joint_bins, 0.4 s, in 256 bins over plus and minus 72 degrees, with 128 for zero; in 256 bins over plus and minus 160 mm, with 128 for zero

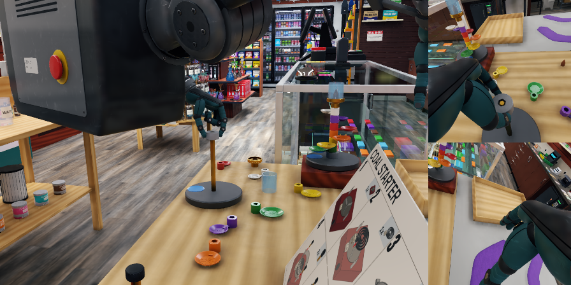R joints 18 138 -27 136 100 -25 35, 404 -399 339, 0 0 -100, 100 0 0, 96, tips 15 -12 123, 21 106 124, 4 106 125, -13 107 122. L joints 60 72 -77 126 82 -41 25, 417 148 195, -23 -33 -91, -83 55 1, 18, tips 15 -24 124, 16 -69 125, 6 -45 63, -10 -43 56. Torso joints 421. Base. Camera -326 -595 437, 69 68 -25, 70 -71 -2

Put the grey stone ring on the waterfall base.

128 128 128 128 128 128 128 255 128 128 128 128 128 128 128 128 128 128 128 128 118 123 123 120 119 138 125 9 128 128 128 128 128 128 128 128 128 128 128 128 128 128 128 128
